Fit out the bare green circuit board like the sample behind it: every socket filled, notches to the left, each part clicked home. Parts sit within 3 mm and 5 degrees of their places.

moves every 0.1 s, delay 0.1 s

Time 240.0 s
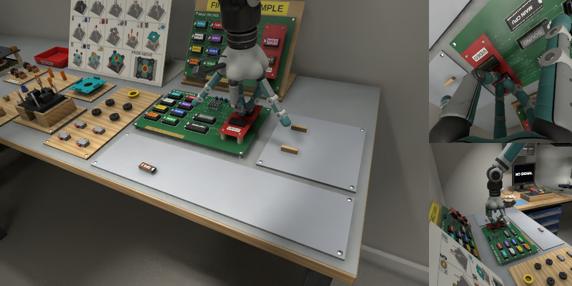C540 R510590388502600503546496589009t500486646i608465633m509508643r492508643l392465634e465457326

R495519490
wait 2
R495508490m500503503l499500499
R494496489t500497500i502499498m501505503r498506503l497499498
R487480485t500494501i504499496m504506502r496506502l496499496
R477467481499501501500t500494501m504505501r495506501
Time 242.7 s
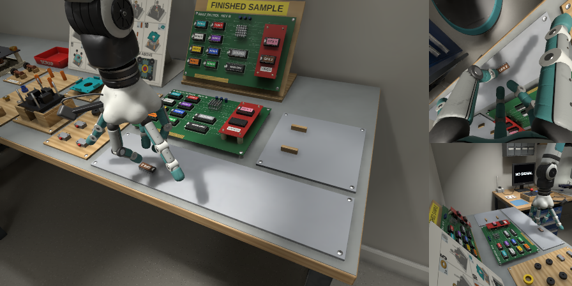C540 R459591354500600500551500586026t500479647i609465633m512517646r488517646l387463629e443434318

R497524500
R499516499
R500507498
hold
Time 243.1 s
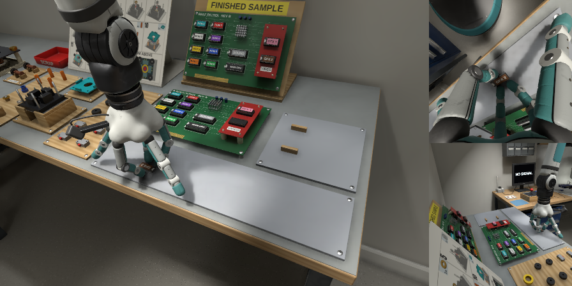C540 R458599354500600500551500586025t500480647i609465633m512517646r488517646l387463629e445439324

hold
Rt500499500
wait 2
Rt500503500m498498500r502498500
Rt500504500m498497500r502497500
Rm498497500r503497500
Rt500504500m497497500r503496500
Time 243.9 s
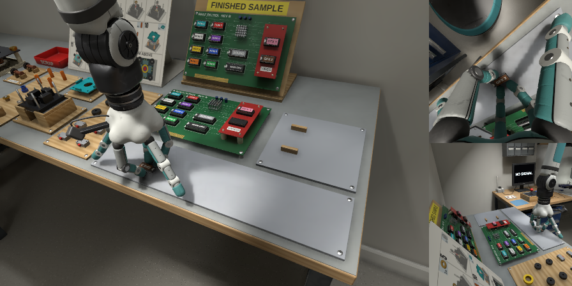C540 R458599354500600500551500586020t500483646i609465633m511515646r489515646l387463629e445440324

Rt500504500m497497500
Rt500499500m497496500r503496500
Rt500502499m499498499r501498499l501500501
Rt500506497i501499499m498497497r503496497l504501504
